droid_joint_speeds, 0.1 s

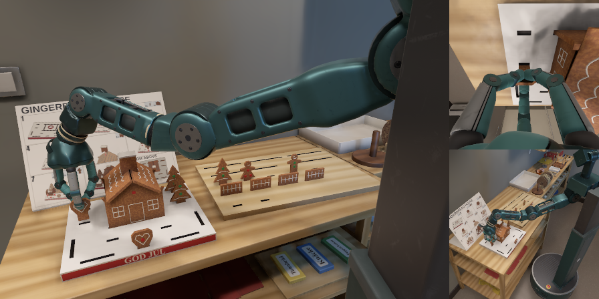R joints -66 61 44 13 -69 165, 313 592 82, -7 -2 -100, -15 -99 3, 3, tips 0 -7 152, 6 4 152, -13 7 153. Torso joints 600. Base. Camera -325 243 448, 93 0 -36, -1 -100 -2

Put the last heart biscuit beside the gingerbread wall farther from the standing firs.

[-0.02, -0.06, 0.00, 0.00, 0.11, -0.02, 1.00, 0.000, 0.000, 0.000, 0.000, 0.000, 0.000, 0.000, 0.000, 0.000, 0.001, 0.000, 0.000, 0.00]
